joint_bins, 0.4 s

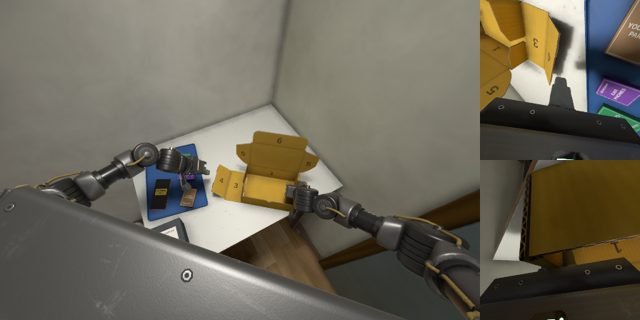R joints 43 18 -92 73 -9 -51 94, 563 -93 26, 59 7 -80, -11 99 1, 9. L joints 14 43 -33 93 -45 -28 99, 491 291 85, 41 -36 -84, -10 90 -43, 0. Torso joints 922. Base. Head 18 56. Camera 117 23 826, 53 17 -83, 30 -95 0

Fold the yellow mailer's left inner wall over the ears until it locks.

128 128 128 128 128 128 128 0 127 123 127 115 134 137 119 0 128 128 128 128 128 128
